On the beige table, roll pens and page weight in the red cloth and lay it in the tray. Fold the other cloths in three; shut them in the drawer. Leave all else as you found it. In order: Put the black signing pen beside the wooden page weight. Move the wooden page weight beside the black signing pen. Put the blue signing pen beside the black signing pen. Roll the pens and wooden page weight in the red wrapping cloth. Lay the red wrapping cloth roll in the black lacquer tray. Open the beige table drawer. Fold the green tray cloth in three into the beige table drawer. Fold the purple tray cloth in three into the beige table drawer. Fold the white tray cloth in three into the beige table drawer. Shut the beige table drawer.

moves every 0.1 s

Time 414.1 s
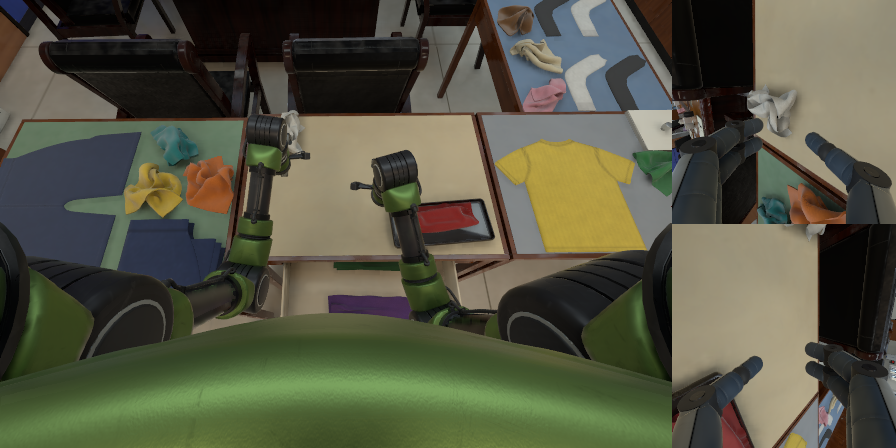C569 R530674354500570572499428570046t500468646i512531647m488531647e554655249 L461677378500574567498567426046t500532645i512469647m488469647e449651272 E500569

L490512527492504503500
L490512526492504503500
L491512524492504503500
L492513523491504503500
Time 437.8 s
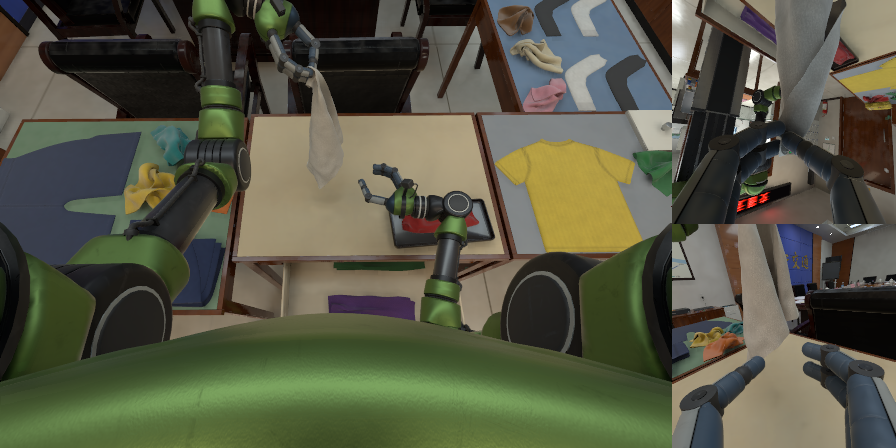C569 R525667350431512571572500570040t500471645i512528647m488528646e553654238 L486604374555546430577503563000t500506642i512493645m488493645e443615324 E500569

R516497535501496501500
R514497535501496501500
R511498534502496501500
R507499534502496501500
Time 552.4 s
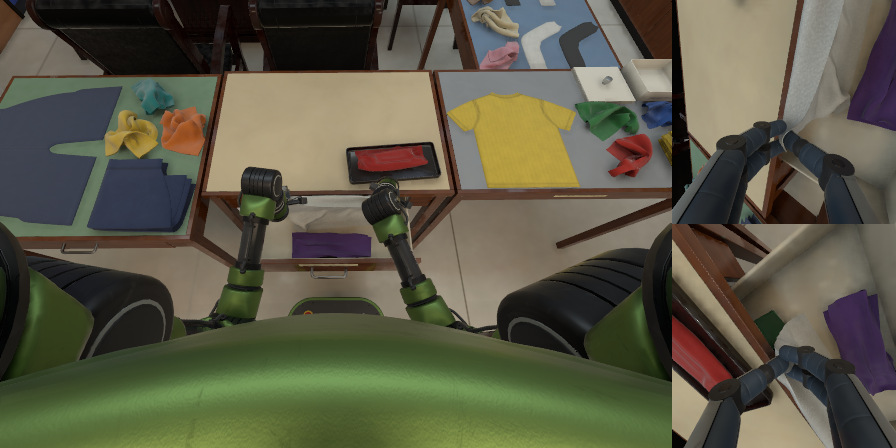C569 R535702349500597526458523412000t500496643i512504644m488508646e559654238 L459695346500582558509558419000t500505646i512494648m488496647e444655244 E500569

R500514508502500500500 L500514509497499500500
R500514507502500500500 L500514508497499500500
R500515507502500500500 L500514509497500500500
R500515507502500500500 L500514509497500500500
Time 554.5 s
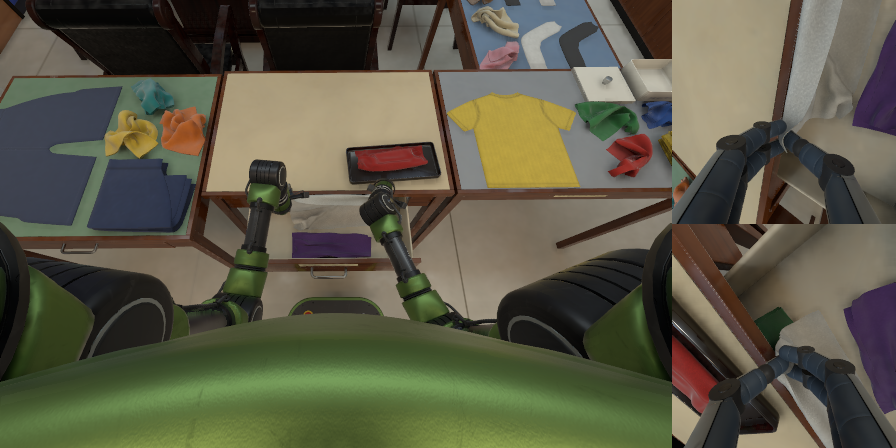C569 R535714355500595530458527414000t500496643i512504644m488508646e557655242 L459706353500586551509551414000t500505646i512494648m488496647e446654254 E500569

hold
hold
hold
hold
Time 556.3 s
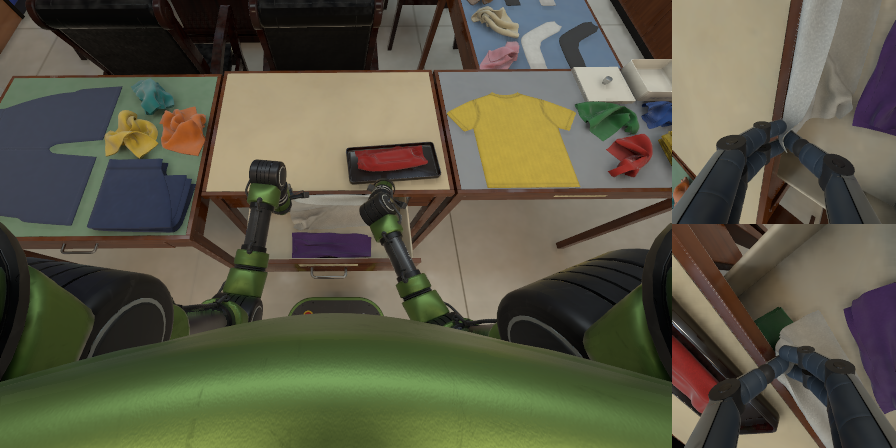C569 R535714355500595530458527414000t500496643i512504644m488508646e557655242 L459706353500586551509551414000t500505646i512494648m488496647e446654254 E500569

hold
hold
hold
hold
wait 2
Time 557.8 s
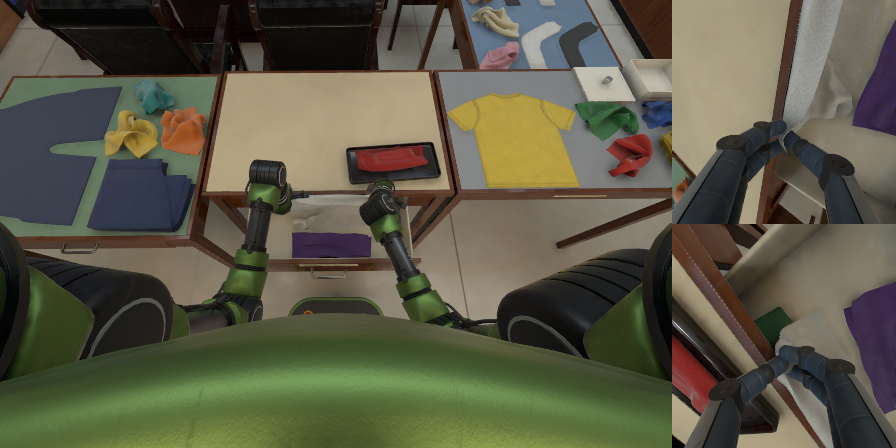C569 R535714355500595530458527414000t500496643i512504644m488508646e557655242 L459706353500586551509551414000t500505646i512494648m488496647e446654254 E500569

hold
hold
hold
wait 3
R500498498 L500498498
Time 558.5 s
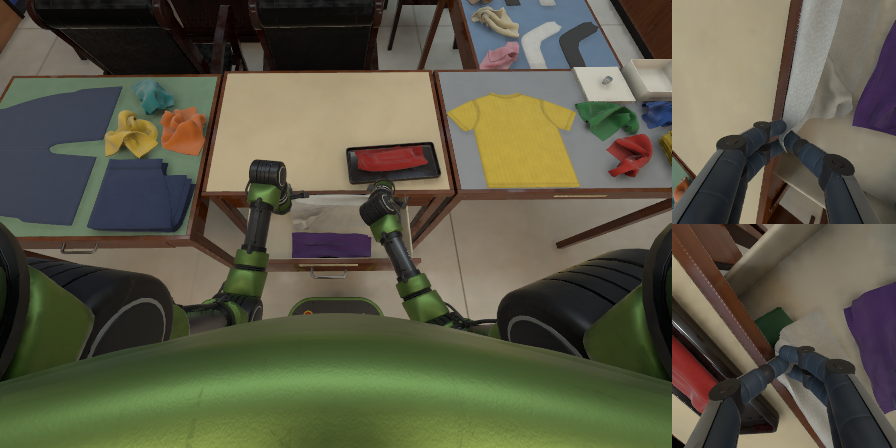C569 R535714355500595530458527414000t500496643i512504644m488508646e557655242 L459706353500586551509551414000t500505646i512494648m488496647e446654254 E500569

R500489494 L500490494502500500500
R500480489499500500500 L500480488504500500500
R500472485498500500500 L500473484506500500500
R500469484497500500500 L500470482506500500500
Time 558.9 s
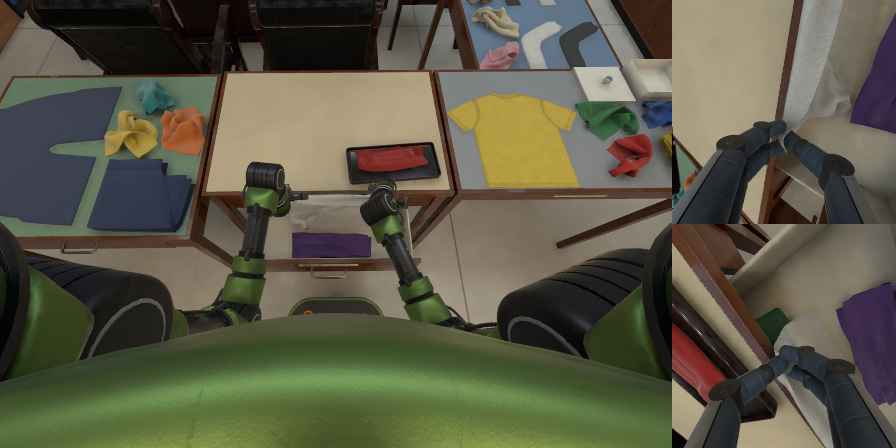C569 R535707352500596529458526413000t500496643i512504644m488508646e558654240 L459700350500584555509555417000t500505646i512494648m488496647e445655250 E500569

R500469484497500500500 L500470482506500500500
R500470484496500500500 L500470483506500500500
R500472484 L500472483506500500500
R500473484 L500474483506500500500
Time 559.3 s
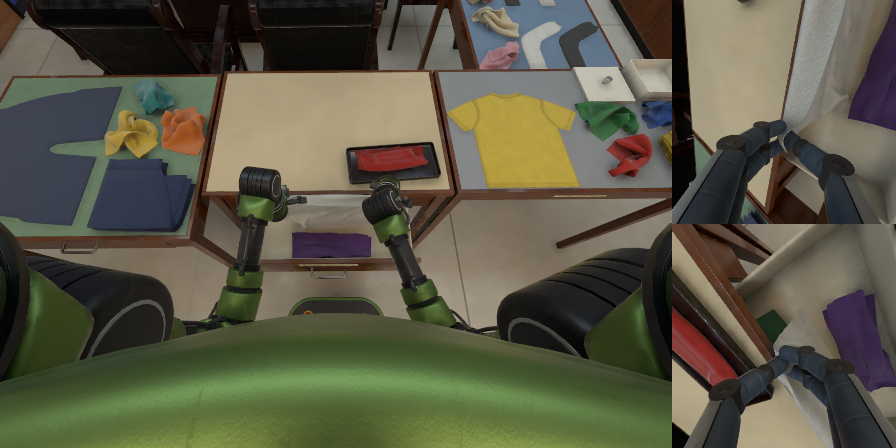C569 R535698347500597526458523412000t500496643i512504644m488508646e559654237 L459690344500580560509560421000t500505646i512494648m488496647e444655243 E500569

R500475484 L500475483506500500500
R500476484499500500500 L500476483506500500500
R500476484 L500477483506500500500
R500477484 L500477484507500500500
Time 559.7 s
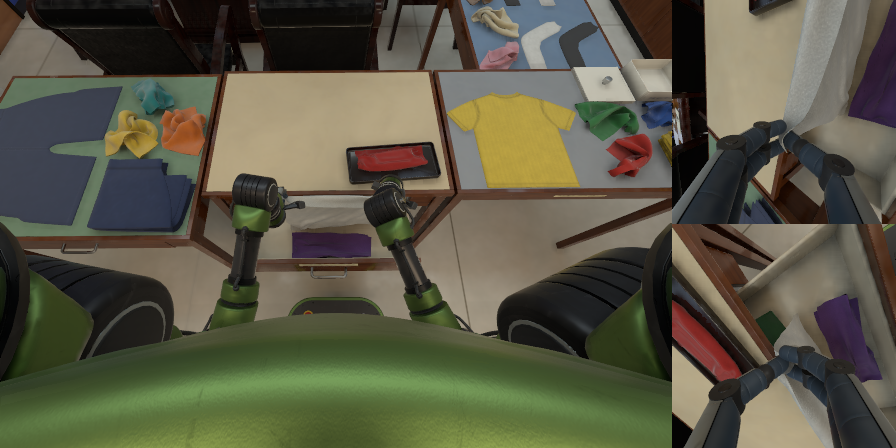C569 R535690342500597525458523412000t500496643i512504644m488508646e561654235 L459682339500576566509565425000t500505646i512494648m488496647e443654236 E500569

R500478484499500500500 L500479484507500500500
R500480484 L500480484506500500500
R501484484 L500484483505500500500
R501487484 L500487483
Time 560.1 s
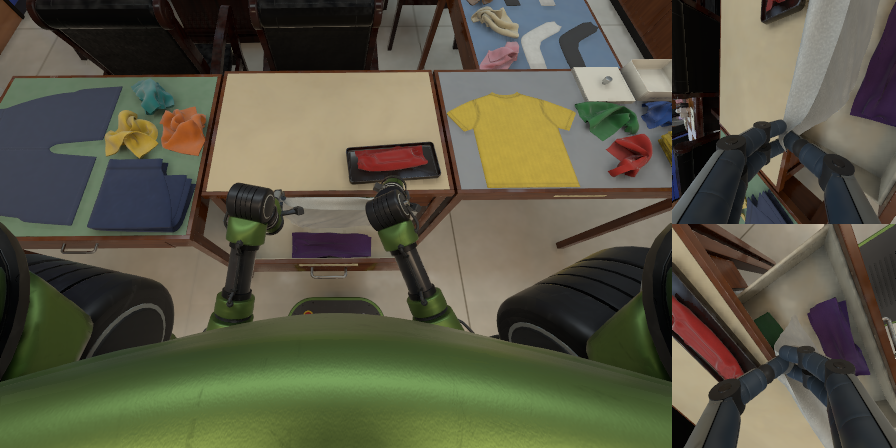C569 R535684337500597524458522412000t500496643i512504644m488508646e562653232 L459676334500571570509570429000t500505646i512494648m488496647e441653229 E500569

R501491484 L500491484503500500500
R500493484 L500493484
R500495484 L500495484502500500500
R500495484 L500495484502500500500
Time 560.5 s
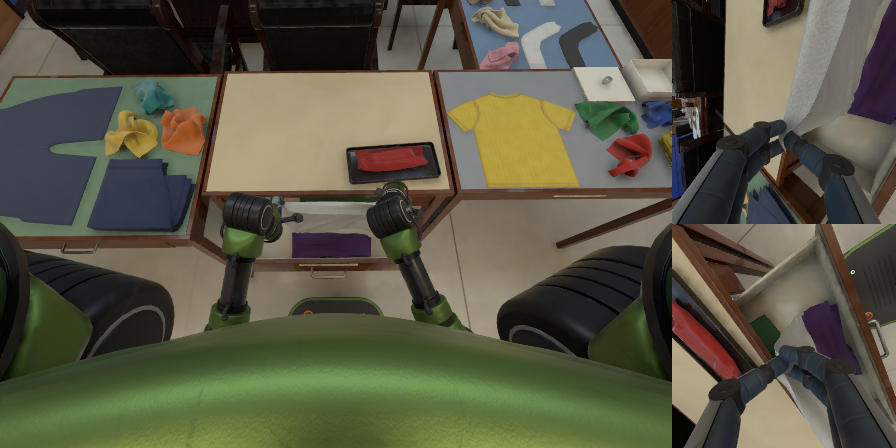C569 R535682332500597524458522412000t500496643i512504644m488508646e565652228 L459674329500569572509572431000t500505646i512494648m488496647e439651223 E500569

R500495485 L500495484
R500495485 L500495484502500500500
R500495484 L500495484
R500495485 L500495485502500500500
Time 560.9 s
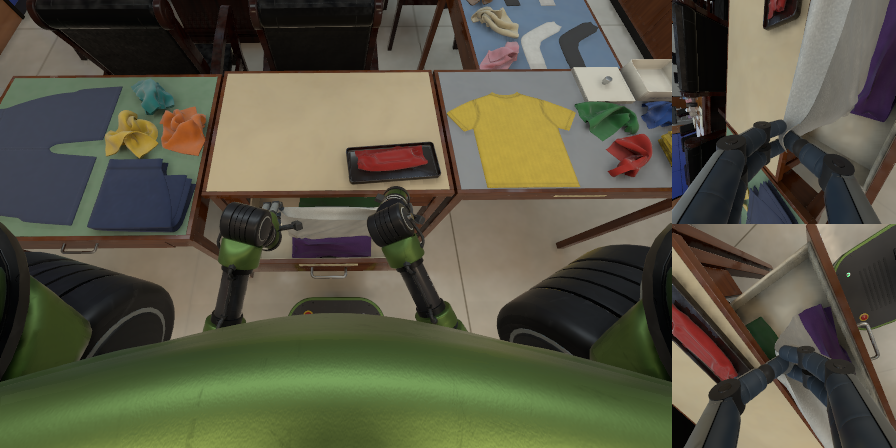C569 R535680327500597524458522412000t500496643i512504644m488508646e567651225 L459672325500568573509573432000t500505646i512494648m488496647e437649217 E500569

R500496489 L500497489
hold
hold
hold
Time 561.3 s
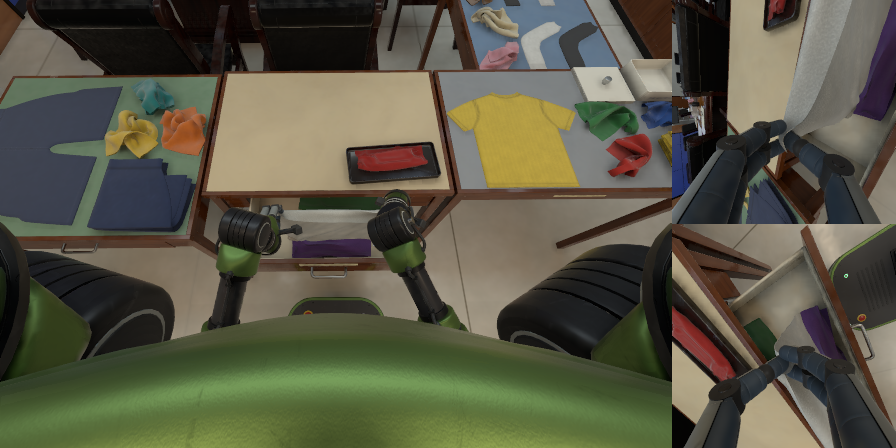C569 R535679325500597524458522412000t500496643i512504644m488508646e569651224 L459672323500567574509574433000t500505646i512494648m488496647e435648215 E500569

hold
hold
hold
hold
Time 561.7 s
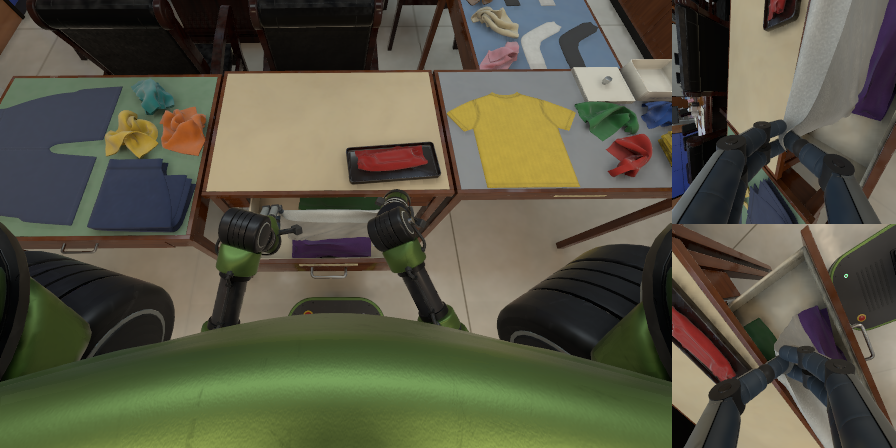C569 R535679325500597524458522412000t500496643i512504644m488508646e569651224 L459672323500567574509574433000t500505646i512494648m488496647e435648214 E500569

hold
hold
hold
hold
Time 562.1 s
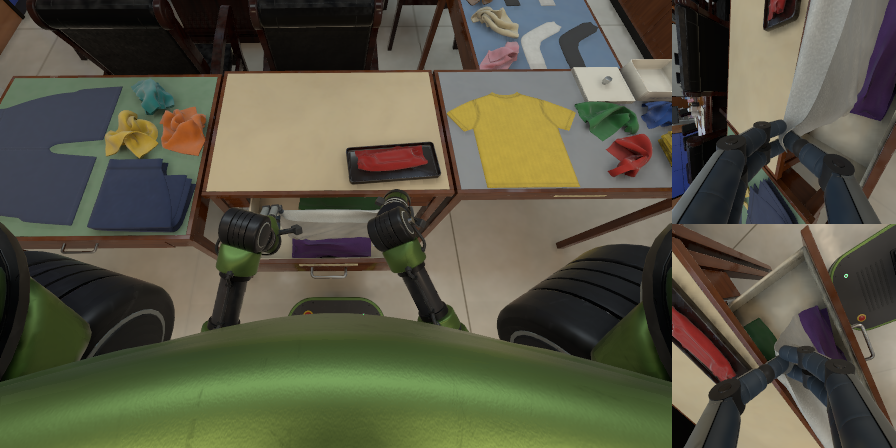C569 R535679325500597524458522412000t500496643i512504644m488508646e569651224 L459672323500567574509574433000t500505646i512494648m488496647e435648214 E500569

hold
hold
hold
hold
hold
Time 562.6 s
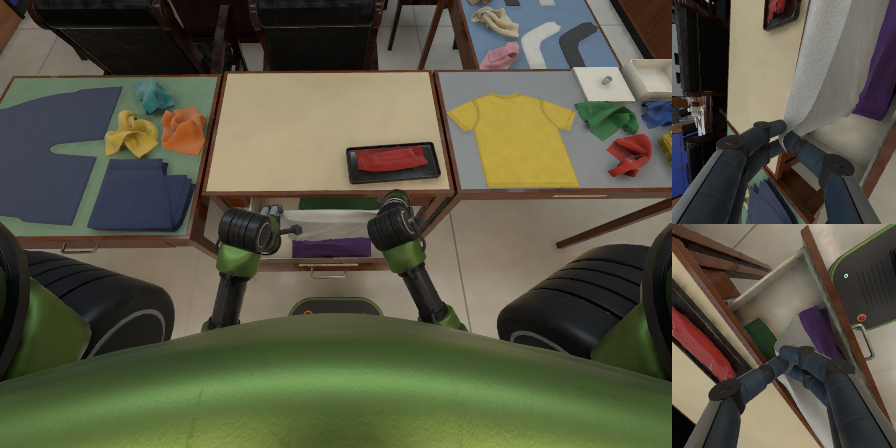C569 R535679325500597524458522412000t500496643i512504644m488508646e569651224 L459672323500567574509574433000t500505646i512494648m488496647e435648214 E500569

hold
hold
hold
hold
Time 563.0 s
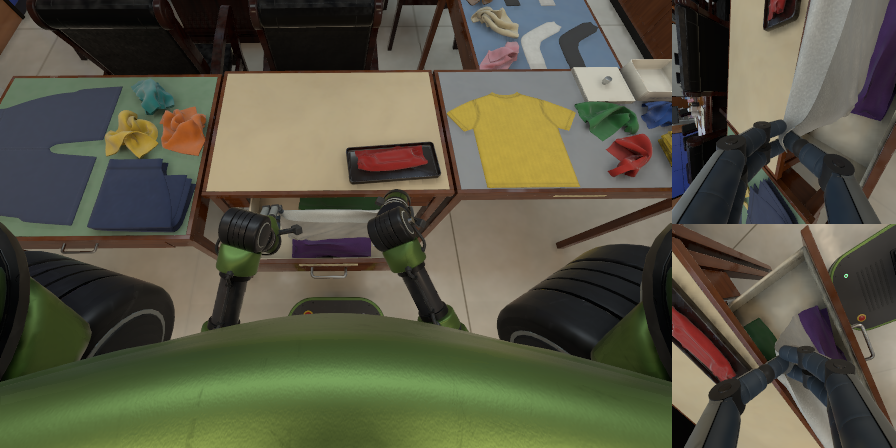C569 R535679325500597524458522412000t500496643i512504644m488508646e569651224 L459672323500567574509574433000t500505646i512494648m488496647e435648214 E500569

hold
hold
hold
hold
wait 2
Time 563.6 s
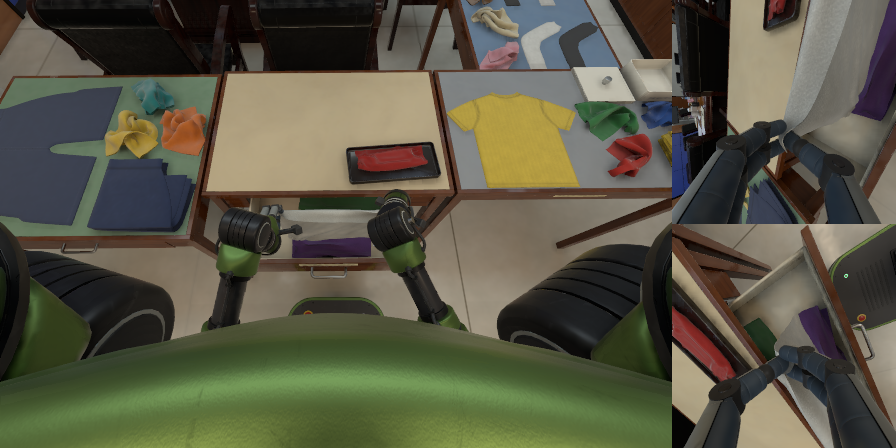C569 R535679325500597524458522412000t500496643i512504644m488508646e569651224 L459672323500567574509574433000t500505646i512494648m488496647e435648214 E500569

hold
hold
hold
hold
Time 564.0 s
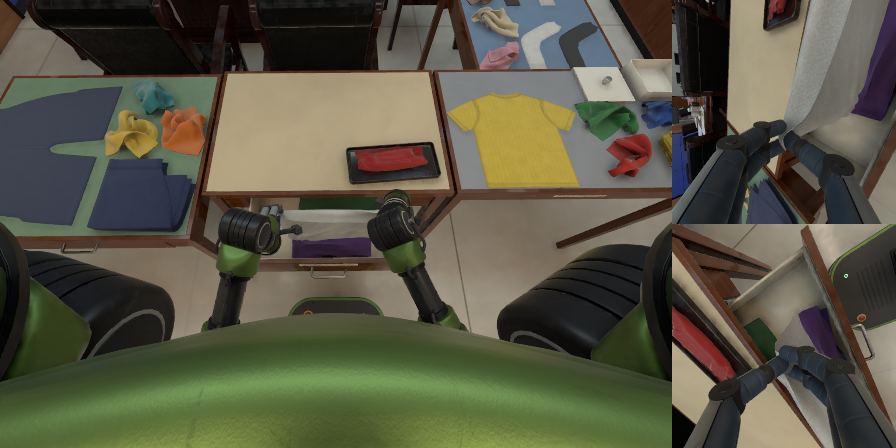C569 R535679325500597524458522412000t500496643i512504644m488508646e569651224 L459672323500567574509574433000t500505646i512494648m488496647e435648214 E500569

hold
hold
hold
hold
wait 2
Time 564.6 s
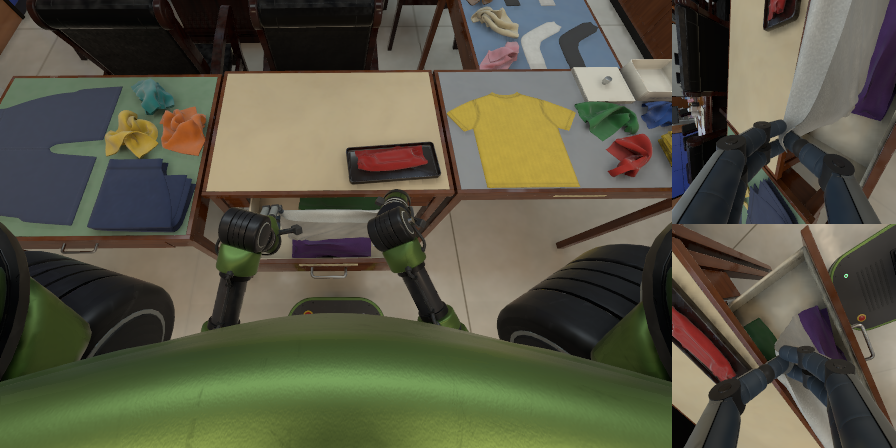C569 R535679325500597524458522412000t500496643i512504644m488508646e569651224 L459672323500567574509574433000t500505646i512494648m488496647e435648214 E500569

hold
hold
hold
hold
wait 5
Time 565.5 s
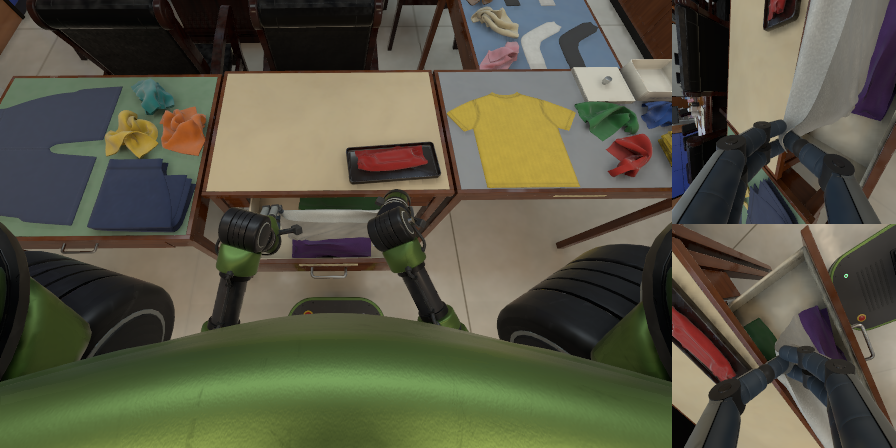C569 R535679325500597524458522412000t500496643i512504644m488508646e569651224 L459672323500567574509574433000t500505646i512494648m488496647e435648214 E500569

hold
hold
hold
hold
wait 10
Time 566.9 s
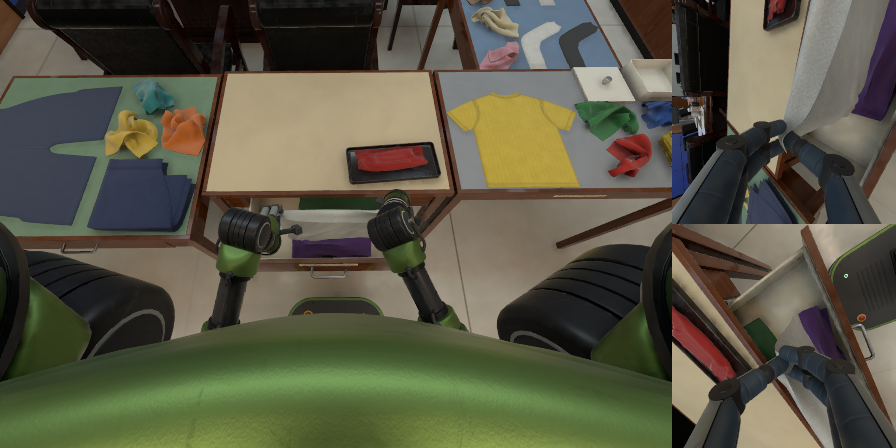C569 R535679325500597524458522412000t500496643i512503644m488508646e569651224 L459672323500567574509574433000t500505646i512494648m488496647e435648214 E500569

hold
hold
hold
hold
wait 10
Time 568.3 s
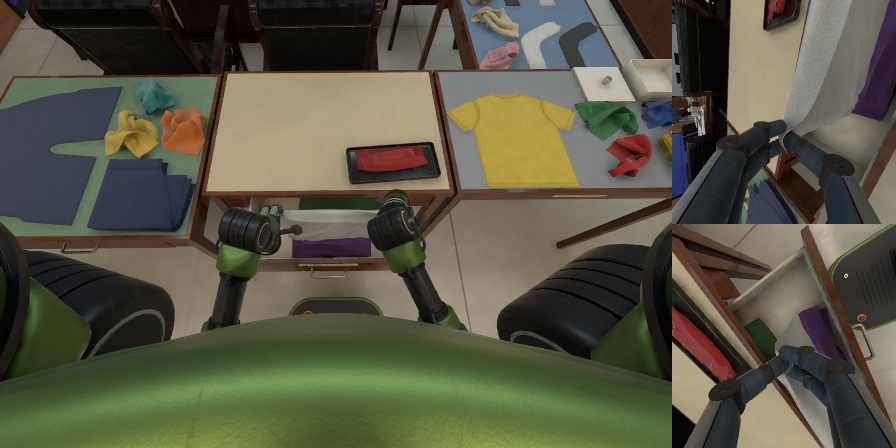C569 R535679325500597524458522412000t500496643i512503644m488508646e569651224 L459672323500567574509574433000t500505646i512494648m488496647e435648214 E500569

hold
hold
hold
hold
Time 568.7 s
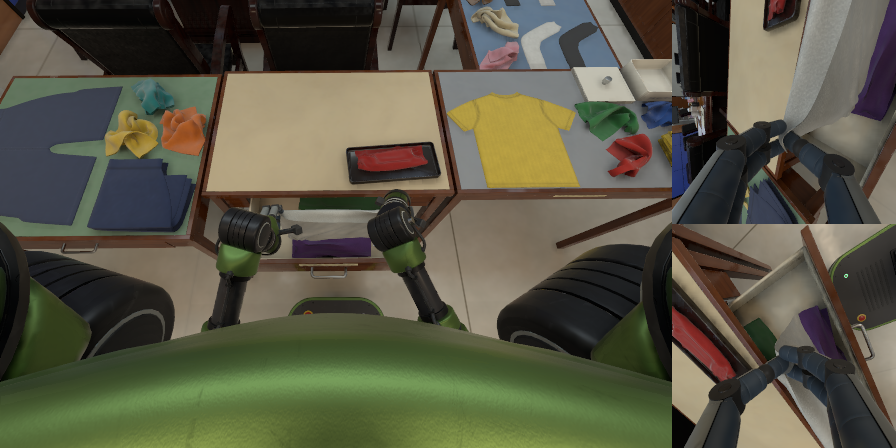C569 R535679325500597524458522412000t500496643i512503644m488508646e569651224 L459672323500567574509574433000t500505646i512494648m488496647e435648214 E500569

hold
hold
hold
hold
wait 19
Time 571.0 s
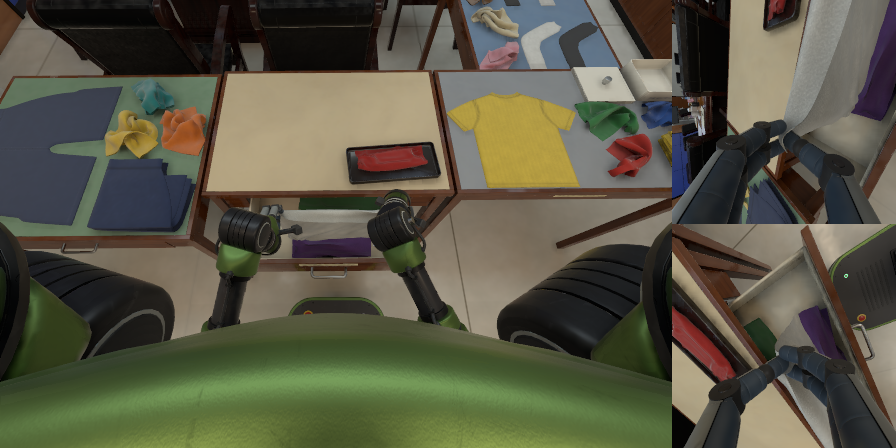C569 R535679325500597524458522412000t500496643i512503644m488508646e569651224 L459672323500567574509574433000t500505646i512494648m488496647e435648214 E500569

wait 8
R500507499 L500507499498500500500
R500515499 L500514500496500500500
R500521499 L500520500495500500500
R501523499 L500521500494500500500
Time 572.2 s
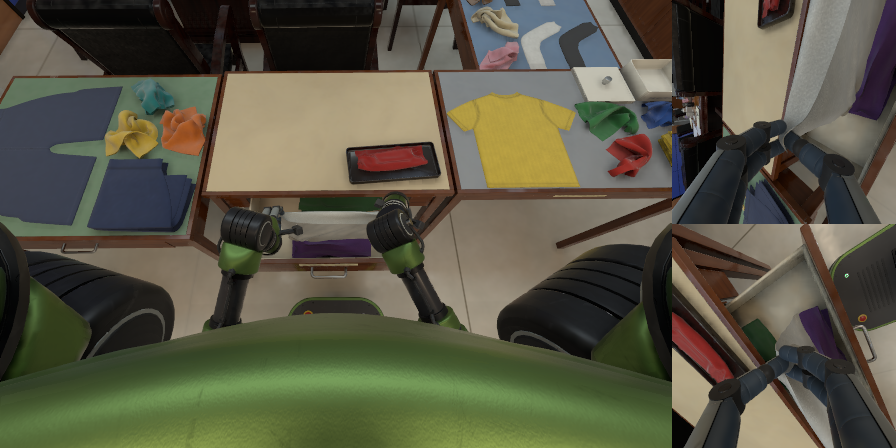C569 R535683325500597524458522412000t500496643i512503644m488508646e569650223 L459675323500570572509572431000t500505646i512494648m488496647e436649215 E500569

R501522500 L500521500494500500500
R501521501 L500519502494499500500
R500517504 L500516505
R500513507 L499513507497500500500
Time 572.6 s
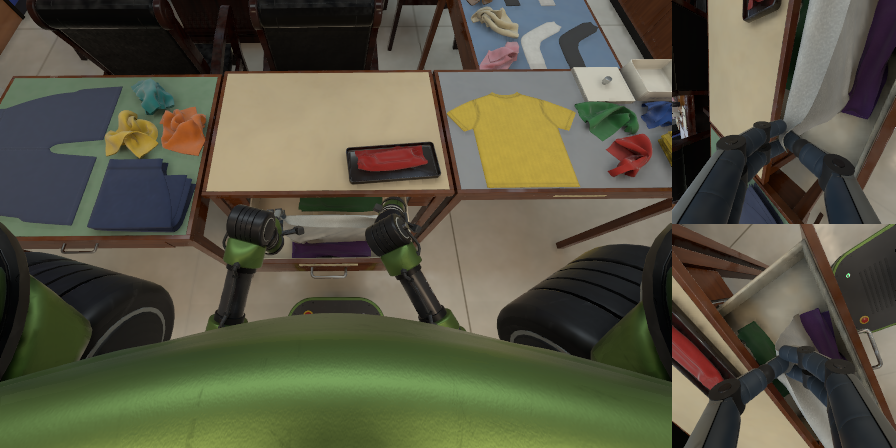C569 R535690326500597524458522412000t500496643i512503644m488508646e569650222 L460682323500574567509567426000t500505646i512494648m488496647e437650218 E500569

R500510510 L499510509497500500500
R500507511 L499508511
R500506512 L500506512498500500500
R500506513 L500506512498500500500
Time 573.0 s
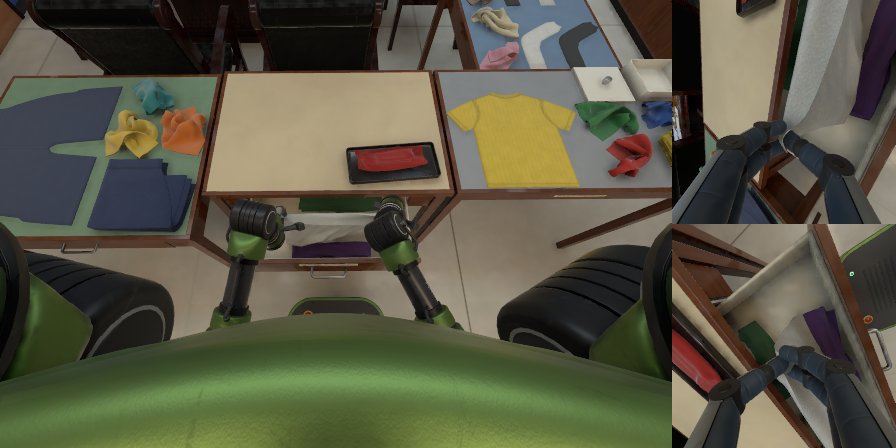C569 R535693329500597524458522412000t500496643i512503644m488508646e567651224 L459685327500576565509565424000t500505646i512494648m488496647e439651222 E500569

R500506513 L500505513498500500500
R500507513 L500506514498500500500
R500506514 L500506514498500500500
R500506514 L500507514498500500500
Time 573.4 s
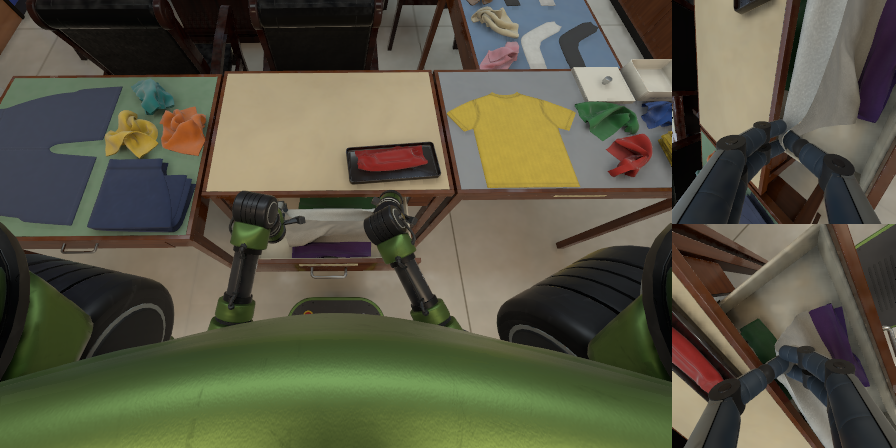C569 R535695334500597524458522412000t500496643i512503644m488508646e565652227 L459687331500577563509563423000t500505646i512494648m488496647e440652227 E500569

R500507514 L500507515498500500500
R500507514 L500508515498500500500
R500509514 L500508515498500500500
R500510513501500500500 L500510514497500500500
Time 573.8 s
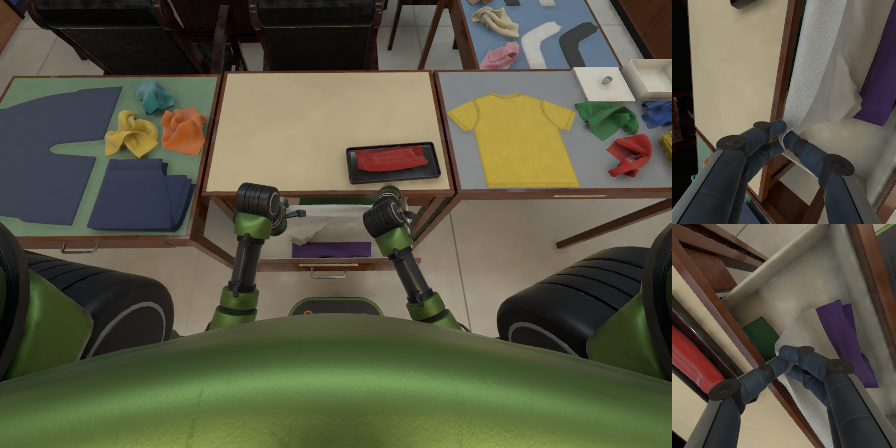C569 R535698338500597524458522412000t500496643i512503644m488508646e562653231 L459690336500579561509561421000t500505646i512494648m488496647e442654233 E500569

R500511513502500500500 L500511514497500500500
R500512512 L500511514497500500500
R500512512503500500500 L500512514497500500500
R500512512 L500512514497500500500
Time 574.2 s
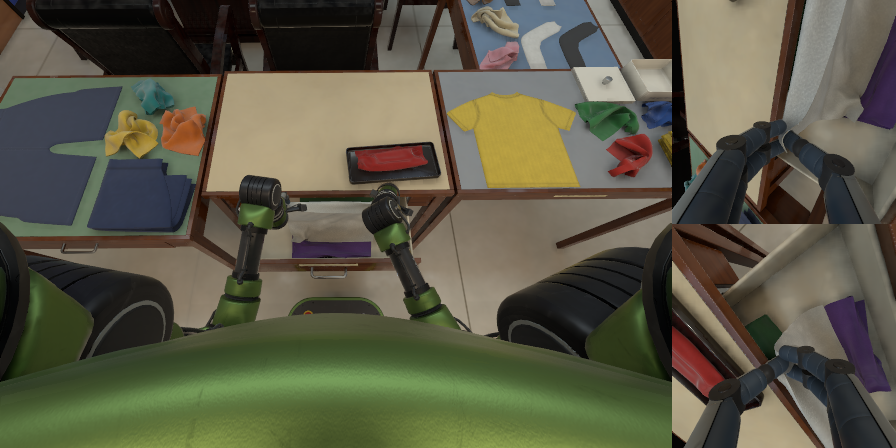C569 R535702343500597526458523412000t500496643i512503644m488508646e561654234 L459694341500581559509558419000t500505646i512494648m488496647e443654239 E500569

R500513511502500500500 L500513513497500500500
R500513510502500500500 L500513512497500500500
R501514510502500500500 L500513511497500500500
R500514509502500500500 L499513511497500500500
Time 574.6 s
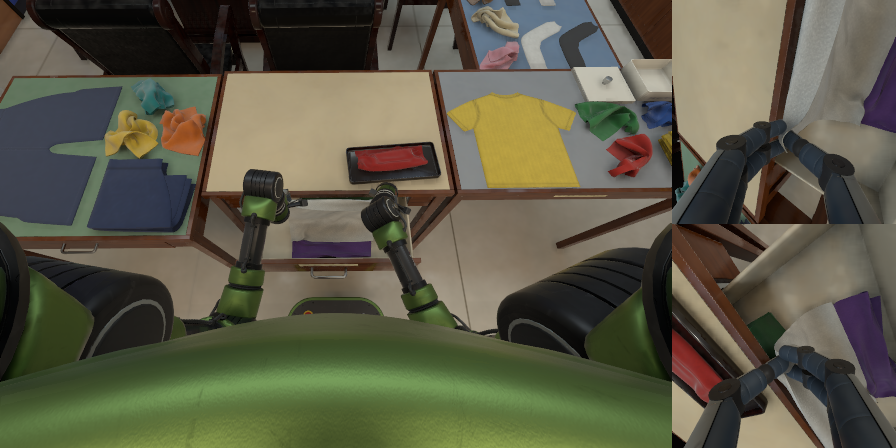C569 R535706347500596528458525413000t500496643i512503644m488508646e560654236 L459699345500583556509555417000t500505646i512494648m488496647e444655244 E500569

R500514509502500500500 L500513511497500500500
R500513509502500500500 L500513511
R500514509502500500500 L500513511497500500500
R500513509 L500513510
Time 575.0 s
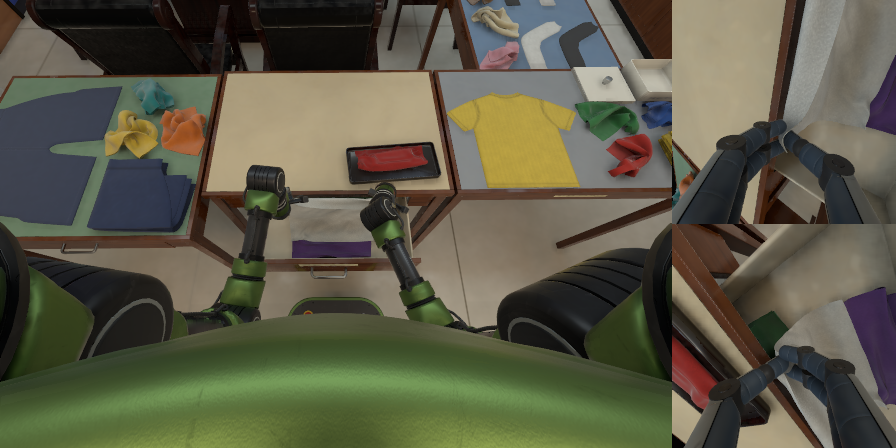C569 R535711350500596530458527413000t500496643i512503644m488508646e559654238 L459703349500585553509553416000t500505646i512494648m488496647e445655249 E500569

R500509506 L500509507498500500500
hold
hold
hold
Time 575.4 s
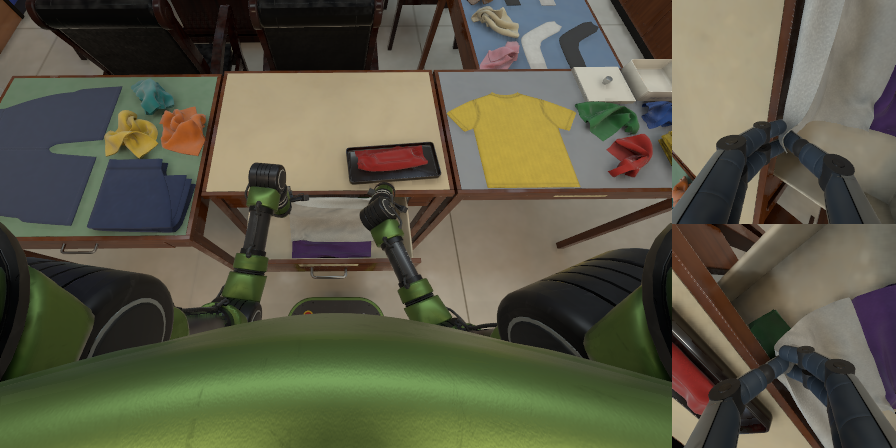C569 R535714352500595530458527413000t500496643i512503644m488508646e558654239 L459706351500586551509551415000t500505646i512494648m488496647e445655252 E500569

hold
hold
hold
hold
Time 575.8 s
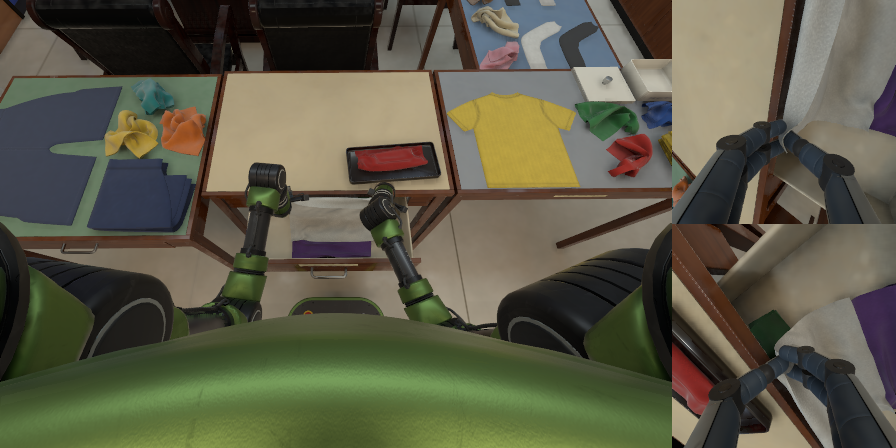C569 R535714352500595530458527413000t500496643i512503644m488508646e558654240 L459706351500586551509551415000t500505646i512494648m488496647e445655252 E500569

hold
hold
hold
hold
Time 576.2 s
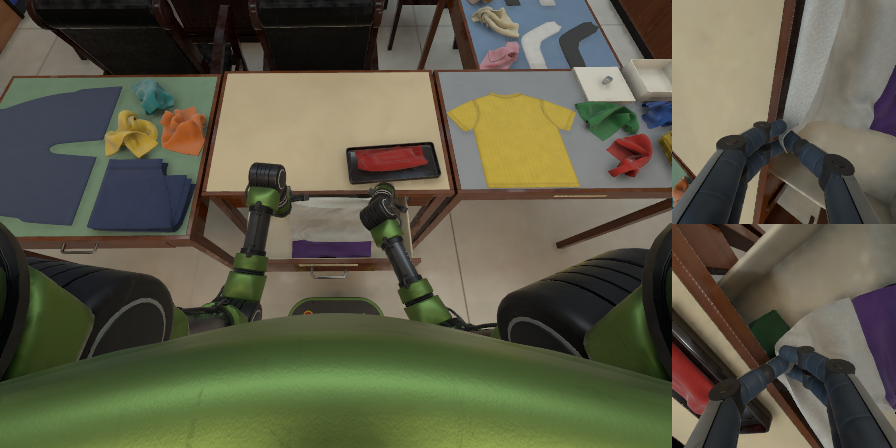C569 R535714352500595530458527413000t500496643i512503644m488508646e558654240 L459706351500586551509551415000t500505646i512494648m488496647e445655252 E500569

hold
hold
hold
hold
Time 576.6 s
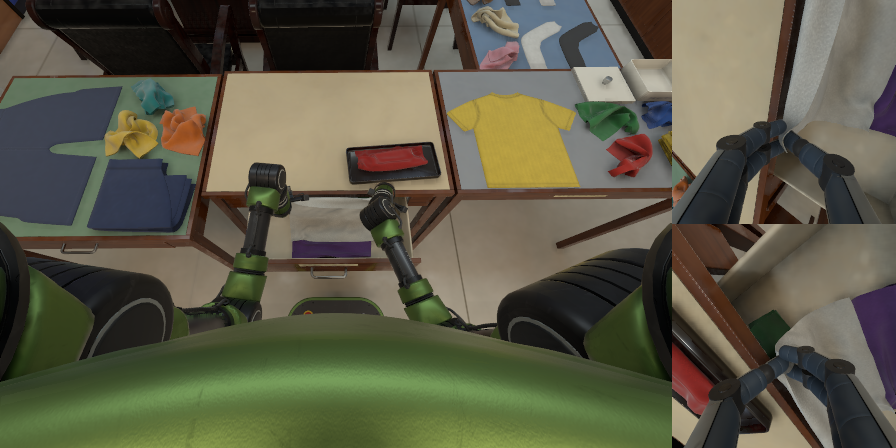C569 R535714352500595530458527413000t500496643i512503644m488508646e558654240 L459706351500586551509551415000t500505646i512494648m488496647e445655252 E500569

hold
hold
hold
hold
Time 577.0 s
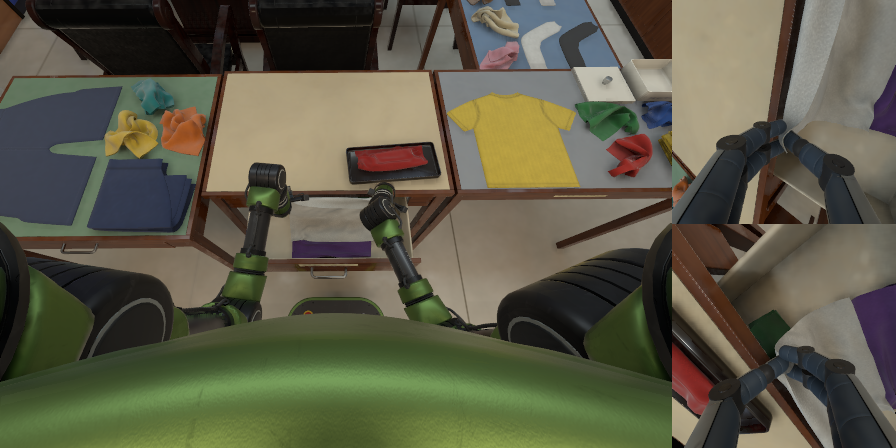C569 R535714352500595530458527413000t500496643i512503644m488508646e558654240 L459706351500586551509551415000t500505646i512494648m488496647e445655252 E500569

hold
hold
hold
hold
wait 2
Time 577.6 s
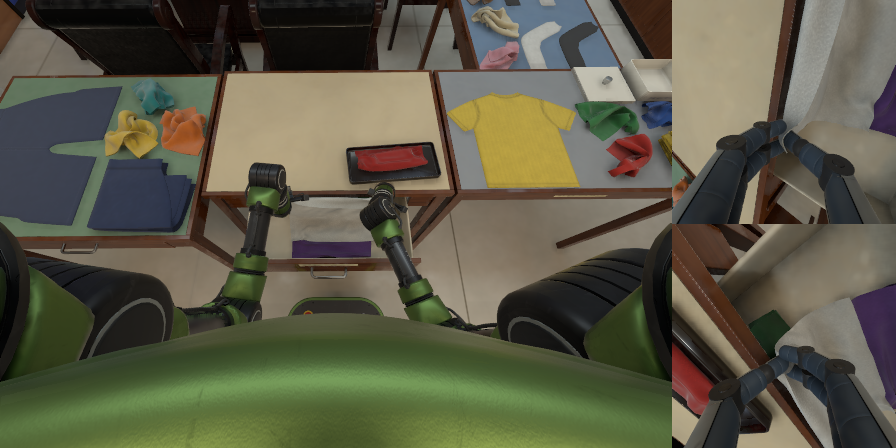C569 R535714352500595530458527413000t500496643i512503644m488508646e558654240 L459706351500586551509551415000t500505646i512494648m488496647e445655252 E500569

hold
hold
hold
hold
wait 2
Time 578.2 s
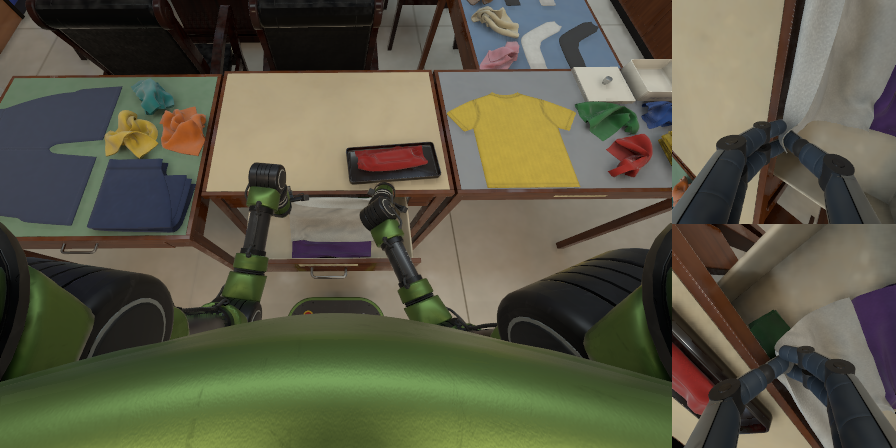C569 R535714352500595530458527413000t500496643i512503644m488508646e558654240 L459706351500586551509551415000t500505646i512494648m488496647e445655252 E500569

hold
hold
hold
hold
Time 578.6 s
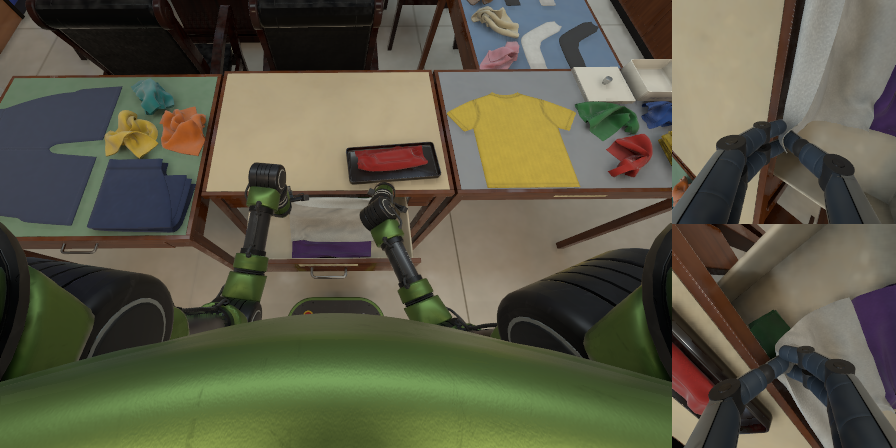C569 R535714352500595530458527413000t500496643i512503644m488508646e558654240 L459706351500586551509551415000t500505646i512494648m488496647e445655252 E500569

hold
hold
R500502493499500500500 L500502492498500500500
R500505487497500500500 L500504485497500500500
R500507482495500500500 L500507479496500500500
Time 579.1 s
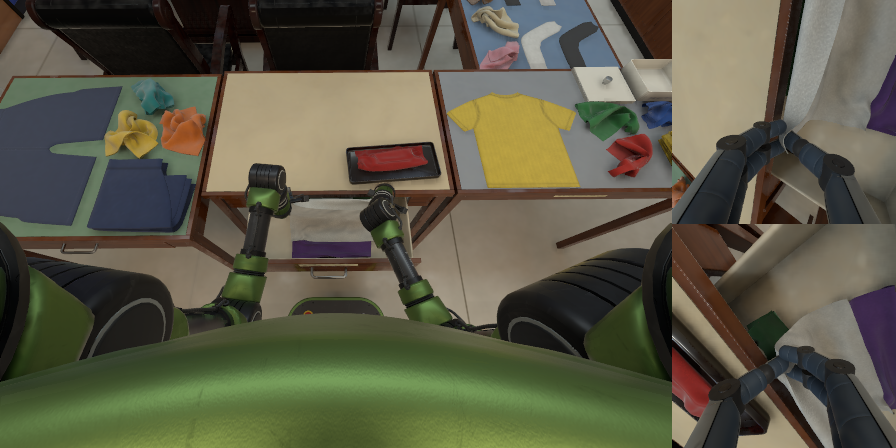C569 R535714350500596529458526413000t500496643i512503644m488508646e558654239 L459706349500587550509550414000t500505646i512494648m488496647e445655251 E500569

R500508481494500500500 L500508478496500500500
R500510481494500500500 L500510479495500500500
R500512482495500500500 L500511481494500500500
R500513483495500500500 L500513481493500500500
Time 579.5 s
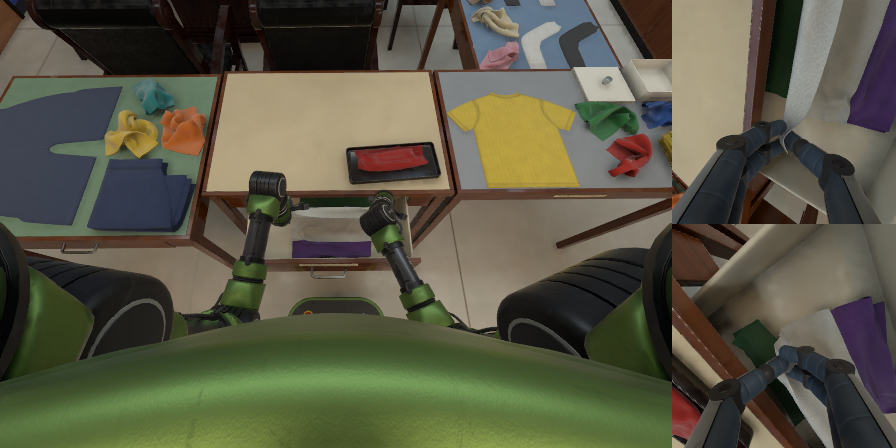C569 R535718344500597523458521412000t500496643i512503644m488508646e559654237 L459709343500589545509545411000t500505646i512494648m488496647e445655248 E500569

R500514483495500500500 L500514482493500500500
R500514484495500500500 L500515482493500500500
R500515484495500500500 L500515483493500500500
R500515484496500500500 L500515483493500500500
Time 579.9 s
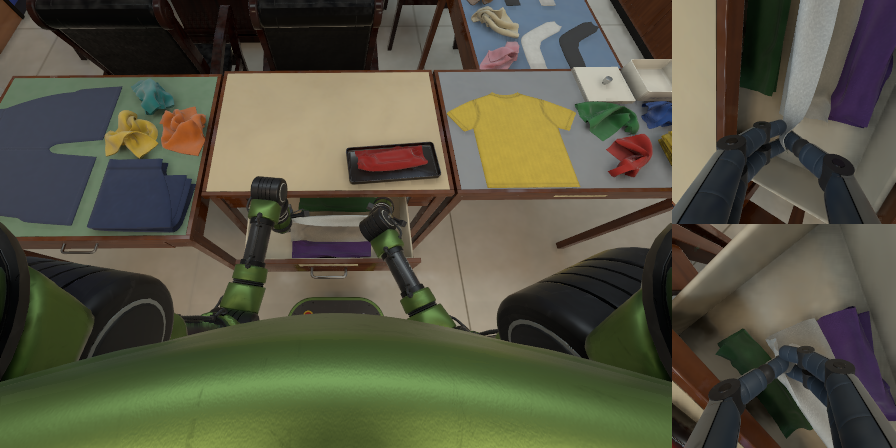C569 R535722339500598517458516411000t500496643i512503644m488508646e560654235 L459714337500592538509538408000t500505646i512494648m488496647e445655246 E500569

R501515483496500500500 L500515483493500500500
R501516483495500500500 L500515483493500500500
R500516483495500500500 L500515483493500500500
R500516483495500500500 L500516483494500500500
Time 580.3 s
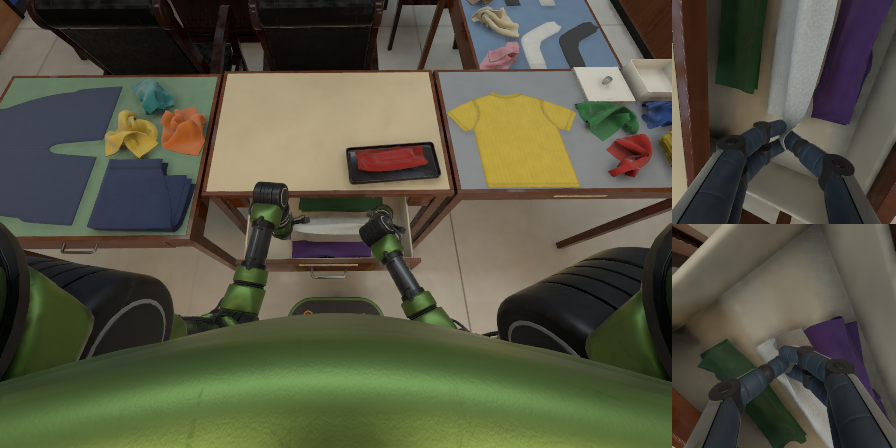C569 R535728334500599512458511410000t500496643i512503644m488508646e561654234 L459720331500595531509531405000t500505646i512494648m488496647e444655246 E500569

R500516483496500500500 L500516483494500500500
R500516483496500500500 L500517483494500500500
R500516483496500500500 L500516483494500500500
R500516483495500500500 L500516483494500500500
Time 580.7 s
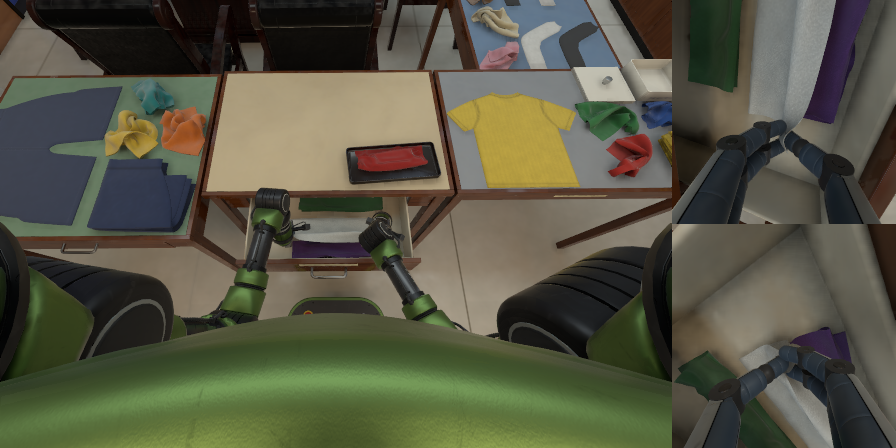C569 R535733328500600508458507409000t500496643i512503644m488508646e562653233 L459725326500597524509524403000t500505646i512494648m488496647e444655245 E500569

R500516484495500500500 L500515484494500500500
R500511488 L500511488
hold
hold
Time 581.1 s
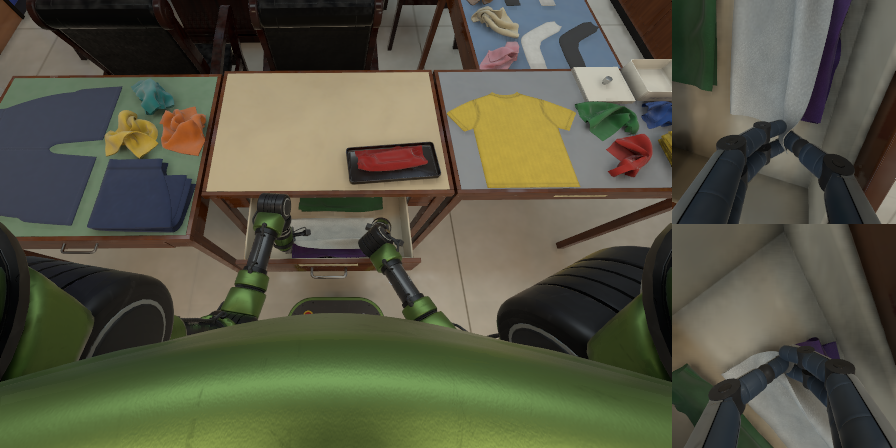C569 R535738324500600503458503409000t500496643i512503644m488508646e562653233 L460729322500598519509519402000t500505646i512494648m488496647e444655245 E500569

hold
hold
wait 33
R500500503500498500500 L500501504
R500501507500495500500 L500503509499500500500
